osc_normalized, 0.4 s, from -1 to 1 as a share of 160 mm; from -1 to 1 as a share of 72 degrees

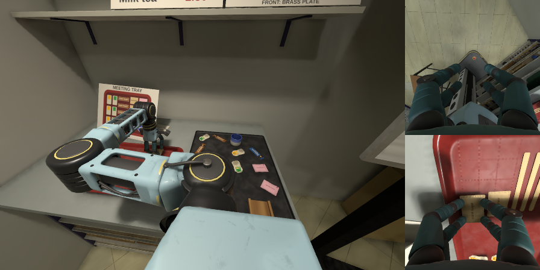R 356 -560 841, -1 0 -100, 3 100 0, 26, tips 19 -21 131, 19 21 132, -19 23 131, -19 -20 132. L 265 289 1070, 0 0 -100, 71 -70 0, 40, tips 19 28 131, 19 -28 131, -19 -28 131, -19 28 131. Base. Head -83 37. Camera 63 -86 1313, 9 -79 -60, -99 -12 0

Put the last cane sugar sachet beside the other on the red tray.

[0.001, 0.000, -0.078, 0.000, 0.000, 0.000, 0.80, 0.000, 0.000, 0.000, 0.000, 0.000, 0.000, 0.000, 0.006, -0.001, 0.000, 0.000, 0.000, -0.001, -0.002, 0.001, 0.000, 0.000, 0.000, 0.29, 0.000, 0.000, 0.000, 0.000, 0.000, 0.000, 0.000, 0.000, 0.000, 0.000, 0.000, 0.000, 0.000, 0.000, 0.000, 0.000, 0.000]
